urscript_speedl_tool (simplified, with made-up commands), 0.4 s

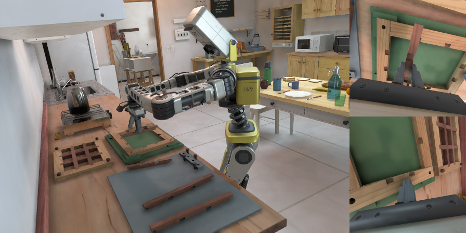R -311 492 1383, -37 81 -45, -74 -55 -39, 0. L -224 444 1174, 0 100 0, -44 0 90, 16. Base. Camera 544, -3 32 95, 100 10 0

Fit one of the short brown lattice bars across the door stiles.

right: speedl(in_tool([0.000, 0.000, 0.000, 0.00, 0.00, 0.00]), a=5)
right: rq_move(254)
left: speedl(in_tool([-0.031, 0.209, 0.017, 0.00, 0.00, -0.05]), a=5)
left: rq_move(255)
set_base([0.000, 0.000, 0.000])
